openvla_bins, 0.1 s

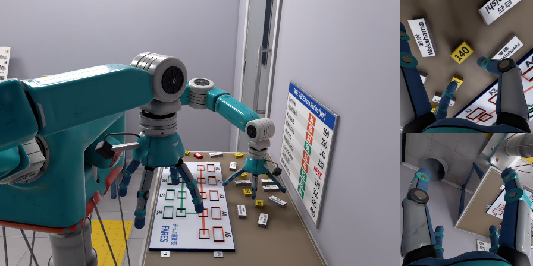R -70 114 594, -3 94 35, 32 -32 89, 126, tips 0 -73 123, 72 0 123, 0 72 123, -72 0 123. L 177 190 1123, -4 94 35, -15 34 -93, 49, tips 0 31 123, 96 0 108, 0 -31 123, -96 0 108. Base. Camera 1435, 3 -94 -35

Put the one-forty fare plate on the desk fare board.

128 128 128 128 128 128 255 128 128 128 128 128 128 128 128 128 128 128 128 131 130 126 128 128 128 100 128 128 128 128 128 128 128 128 128 128 128 128 128 128 128
